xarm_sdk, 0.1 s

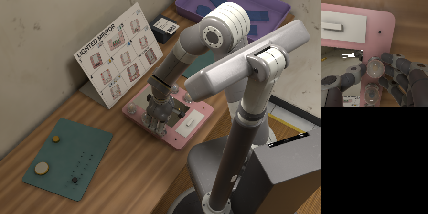R 379 190 65, 0 0 -100, -60 80 1, 36, tips 0 -29 175, 30 22 176, 0 31 178, -30 21 176. Base. Camera -357 430 1270, 55 -18 -81, -31 -95 0
arm.set_servo_cartesian([378.8, 190.1, 64.5, 179.7, 0.0, -143.0])
arm.set_gripper_position(202)
arm.move_thumb(0.0, -28.7, 175.2)
arm.move_index(30.3, 21.6, 176.1)
arm.move_middle(0.0, 30.8, 178.4)
arm.move_ring(-30.3, 21.0, 176.3)
base.move(0.0, 0.0, 0.0)

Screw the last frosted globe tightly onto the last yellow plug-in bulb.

arm.set_servo_cartesian([378.0, 190.5, 64.9, 179.7, 0.0, -171.5])
arm.set_gripper_position(120)
arm.move_thumb(0.0, -16.5, 172.1)
arm.move_index(30.3, 21.0, 176.1)
arm.move_middle(0.0, 19.3, 175.9)
arm.move_ring(-30.3, 21.4, 176.4)
